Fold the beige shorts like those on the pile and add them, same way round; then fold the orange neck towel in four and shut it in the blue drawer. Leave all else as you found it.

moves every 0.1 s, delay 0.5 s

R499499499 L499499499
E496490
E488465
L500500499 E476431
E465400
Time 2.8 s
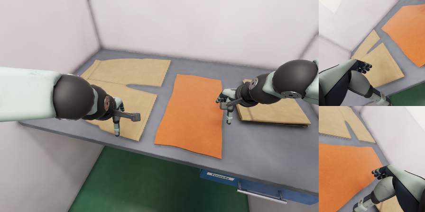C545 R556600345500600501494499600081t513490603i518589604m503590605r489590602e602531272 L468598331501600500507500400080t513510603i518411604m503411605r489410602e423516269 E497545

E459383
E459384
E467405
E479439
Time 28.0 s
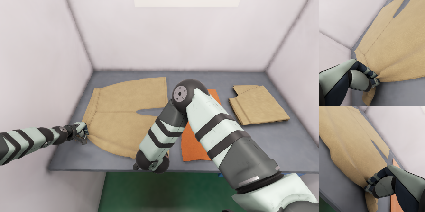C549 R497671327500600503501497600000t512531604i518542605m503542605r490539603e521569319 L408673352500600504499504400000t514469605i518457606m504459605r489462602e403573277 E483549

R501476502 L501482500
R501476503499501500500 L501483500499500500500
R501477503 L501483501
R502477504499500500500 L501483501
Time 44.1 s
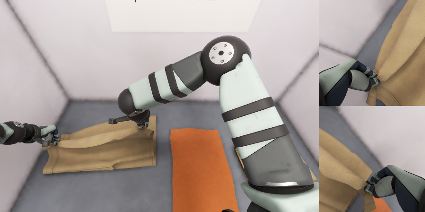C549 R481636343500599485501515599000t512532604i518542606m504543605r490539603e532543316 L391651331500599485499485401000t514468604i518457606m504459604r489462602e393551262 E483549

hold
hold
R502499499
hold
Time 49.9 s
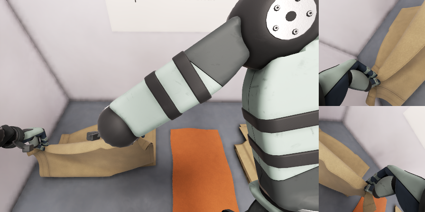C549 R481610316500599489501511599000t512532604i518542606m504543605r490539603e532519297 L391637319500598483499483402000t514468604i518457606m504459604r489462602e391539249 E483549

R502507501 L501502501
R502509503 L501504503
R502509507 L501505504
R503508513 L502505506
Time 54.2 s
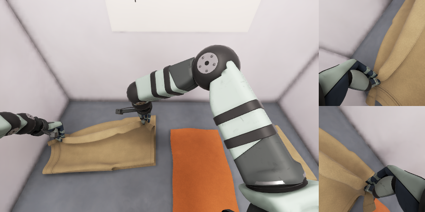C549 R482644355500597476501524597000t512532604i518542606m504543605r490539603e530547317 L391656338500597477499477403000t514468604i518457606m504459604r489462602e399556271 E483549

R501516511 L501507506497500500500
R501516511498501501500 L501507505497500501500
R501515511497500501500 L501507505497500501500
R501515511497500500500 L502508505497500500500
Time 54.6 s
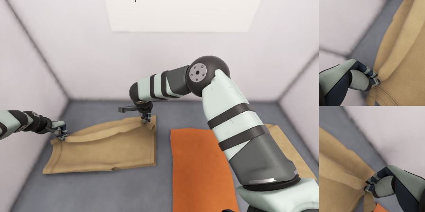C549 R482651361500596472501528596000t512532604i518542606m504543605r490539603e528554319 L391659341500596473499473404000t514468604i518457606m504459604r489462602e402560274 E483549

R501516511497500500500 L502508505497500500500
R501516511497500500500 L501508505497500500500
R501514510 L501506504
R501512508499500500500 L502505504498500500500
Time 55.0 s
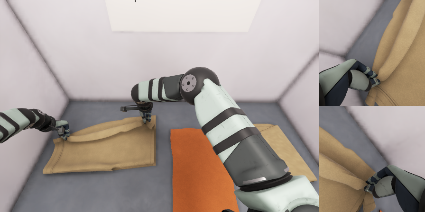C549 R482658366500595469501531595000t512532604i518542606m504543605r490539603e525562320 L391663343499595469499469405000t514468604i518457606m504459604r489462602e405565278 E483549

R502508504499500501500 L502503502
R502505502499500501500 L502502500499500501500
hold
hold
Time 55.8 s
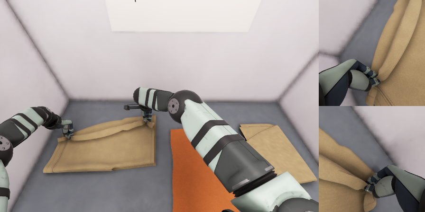C549 R481668373499593463501537593000t512532604i518542605m504543605r490539603e518578318 L391668347499593463499463407000t514468604i518457606m504459604r489462602e411576283 E483549

hold
R503499498
hold
R503499499
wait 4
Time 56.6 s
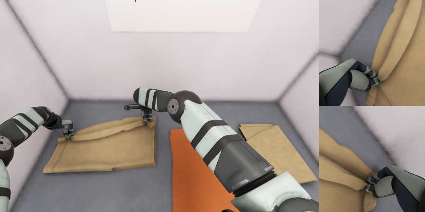C549 R481668373499593463501537593000t512532604i518542605m504543605r490539603e518578318 L391668347499593463499463407000t514468604i518457606m504459604r489462602e412577284 E483549

hold
Rt507538477i497476486m501488493 L502498499t505461476i497525486m501510494r500499501
R502499500t504523489i499490495m500499498r499508501 L502498500t502477489i498511495m500499499r499491502
R502499501t501495500i500514502m500512500r498525502 L501499501t499505499i500488500m500484501r499477502
R502499501t501478501i500524500m501523501r499528500 L501499501t499522500i500478500m500474501r499473500
R502499501502500500500t501474501i498526499m501521500r500520499 L502498501502500500500t499527500i502475498m501476500r500481499
R502498501503500500500i498519498m500517500r502508498 L502497502503500500500m500484500r502492498
R502498501504500500500t500492499i499508499r501505499 L501497502504500500500t500509500i500492499r501494499
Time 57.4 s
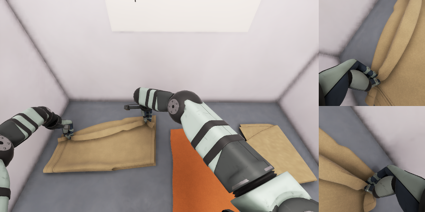C549 R482668374499593463501537593000t512532604i518542606m503542605r490539603e519579318 L391668347499593463499463407000t514468604i518457606m503459604r489462602e412577284 E483549

R502498501504500500500i500501500 L501498501504500500500t500501500i500499500m500498500
R501499501504500500500m500501500 L501498501504500500500
R501498502504500500500 L502498502504500500500r500498500
R502498502504500500500 L502498502504500500500
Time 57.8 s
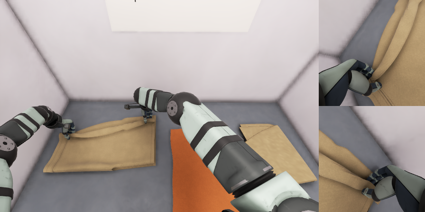C549 R482669375500593463501537593032t513517605i518562606m504561606r488564603e518579318 L391668348499593464499464407032t513482605i518438606m503437605r488437603e412578284 E483549

R502498502504500500500 L502498502504500500500
R502498502504500500500 L501498502504500500500
R501498501504500500500 L501498502504500500500
R502498502505500500500 L501498501504500500500
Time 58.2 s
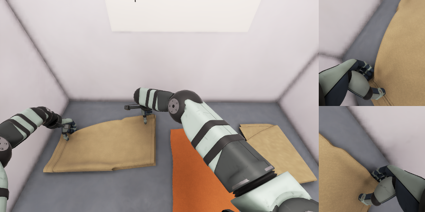C549 R482668376500595469501531595047t513509604i518569605m503569605r489569602e519578318 L391668350499595469499469405047t513491604i518431605m503431605r489432602e411576283 E483549

R502498502504500500500 L501497502505500500500
R502497504504500500500 L501496504505500500500
R502495507505500500500 L501495506505500500500
R501495508506500500500 L502494508506500500500
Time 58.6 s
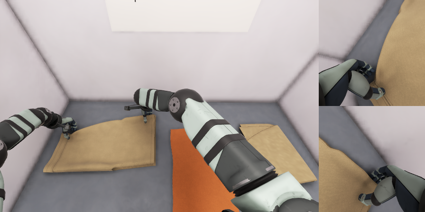C549 R482668378500597474501526597047t513509604i518569605m503569605r489569602e519577318 L392668352499597474499474403047t513491604i518431605m504431605r489431602e409576282 E483549

R501494508506500500500 L502494508506500500500
R501494507506500500500 L502494508506500500500
R502493507506500500500 L501493507506500500500
R502489505505500500500 L501488505505500500500
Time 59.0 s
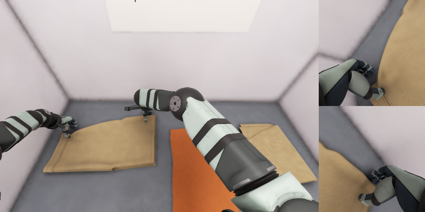C549 R482667380500598480501520598047t513509604i518569605m503569605r489569602e519576319 L392667354500598480499480402047t513491604i518431605m504431605r489431602e408575281 E483549

R502483503504500500500 L501481503504500500500
R502479502504500500500 L502479502504500500500
R502479501504500500500 L501478501504500500500
R501479502504500500500 L502479502504500500500
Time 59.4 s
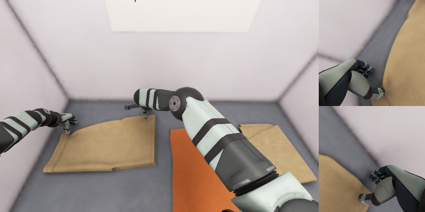C549 R482665384500599488501512599047t513509604i518569605m503569605r489569602e519576318 L392665358500599489499489401047t513491604i518431605m504431605r489431602e407575281 E483549

R501481502504500500500e504492501 L501480502504500500500e495494496
R502487502 L501488501
L501495499
hold
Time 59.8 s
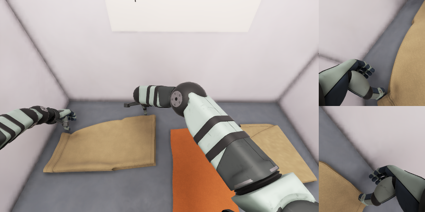C549 R482659386500600495501505600047t513509604i518569605m503569605r489569602e520571319 L392659360500600495499495400047t513491604i518431605m504431605r489431602e405571279 E483549

hold
hold
R501499498
R500499498
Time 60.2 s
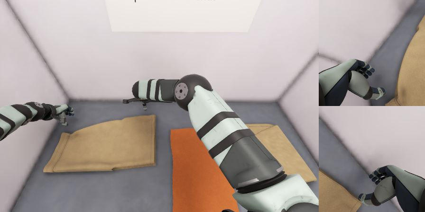C549 R482652388500600500501500600047t513509604i518569605m503569605r489569602e522566319 L392652362500600500499500400047t513491604i518431605m504431605r489431602e403566277 E483549

R500499498
hold
hold
R500499497500498500500t500497500i500503500m500503500r500504500 L505498496500502500500t500503500i500497500m500497500r500496500
R500498494500495500500t500493500i500507500m500507500r500507500 L510498493500505500500t500507500i500493500m500493500r500493500
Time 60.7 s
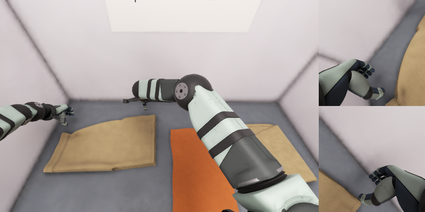C549 R482652388500600500501500600047t513509604i518569605m503569605r489569602e522566319 L392652362500600500499500400047t513491604i518431605m504431605r489431602e403566277 E483549

R499498492500492501500t500490500i500510500m500510500r500510500 L514498490500509500500t500510500i500490500m500490500r500490500
R498498490500490501500 L518498487500512501500
R497499489500488500500 L521497486500514501500
R497498488500486500500 L522498484500515500500
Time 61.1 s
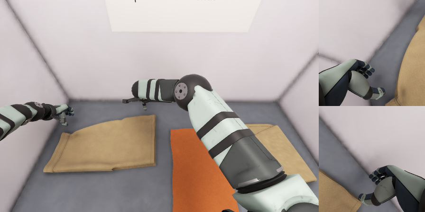C549 R482652388500600500501500600047t513509604i518569605m503569605r489569602e522566319 L392652361500600500499500400047t513491604i518431605m504431605r489431602e403566277 E483549

R496499488500485500500 L522499484500515500500
R496499487500485500500 L522499484500515500500
R496499487500485500500 L522499485500515500500
R495499488500486501500 L521499485500515500500
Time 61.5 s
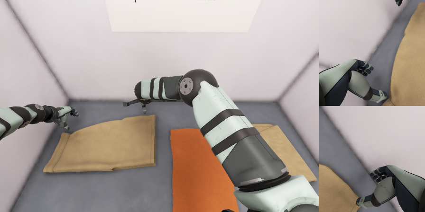C549 R480652385500600500488500599066t513500604i518579606m503579606r489579602e524563320 L398652357500600500485500401065t513500604i518421605m504422605r489421602e401563275 E483549

R494499488500486501500 L521499485500516500500
R495499488500486500500 L520499485500516500500
R495499488500485500500 L520500485500515500500
R494499488499485500500 L519499486500515500500
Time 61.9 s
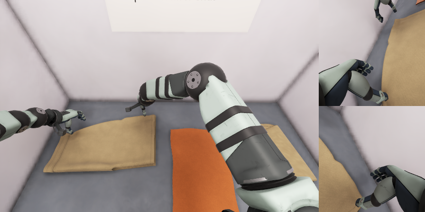C549 R478652380500600500467500595068t513499604i518579605m503579605r489580602e528559320 L407652351500600500464500407067t513501604i518421605m504421605r489420602e400559273 E483549

R494500488499486500500 L519500486499515500500
R494500488500486501500 L519501487499516500500
R493500488500486501500 L518501487500516500500
R493500488500485500500 L518501486500515500500
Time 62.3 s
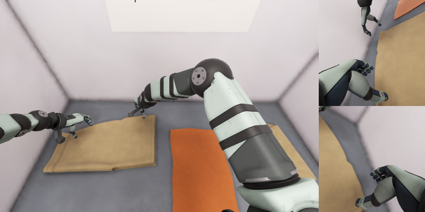C549 R475652375500600500449500586068t513499604i518579605m503579605r489580602e530556321 L415652346500600501444500417067t513501604i518421605m504421605r489420602e400557272 E483549

R493501488500485500500 L518501486500515500500
R493501488500486500500 L517502487500515500500
R493502489500486500500 L517502488500515500500
R492502489500486500500 L517503487500515500500
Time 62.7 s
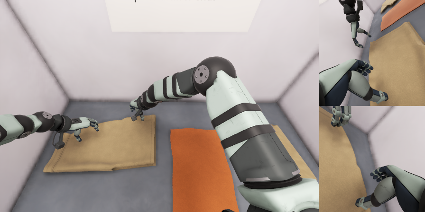C549 R472652370500600500432500573068t513499604i518579605m503579605r489580602e532555321 L422652340500600500426500432067t513501604i518421605m504421605r489420602e401555273 E483549

R491503489500486500500 L516504487500515500500
R491502489500485501500 L515504488500515500500
R491502488499485501500 L515503488500516500500
R491503488500486500500 L515503489500515500500
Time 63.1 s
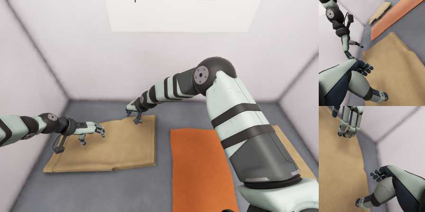C549 R469652366500600500418500557068t513499604i518579605m503579605r489580602e532556321 L429653335500600500413500450067t513501604i518421605m504421605r489420602e403554274 E483549

R492503490500488500500 L514504490499513500500
R493502491500490500500 L511503491499511500500
R495501494500492500500 L508502493500509500500
R497501495500494500500 L505501495500506500500
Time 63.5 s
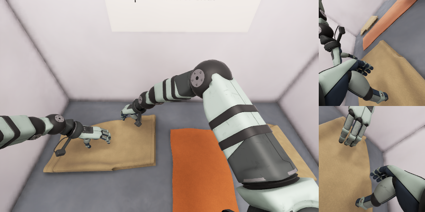C549 R465654361500600500408500538068t513499604i518579605m503579605r489580602e531557321 L436655330500600501404500470067t513501604i518421605m504421605r489420602e407555277 E483549

R499500497
hold
L501499499
hold
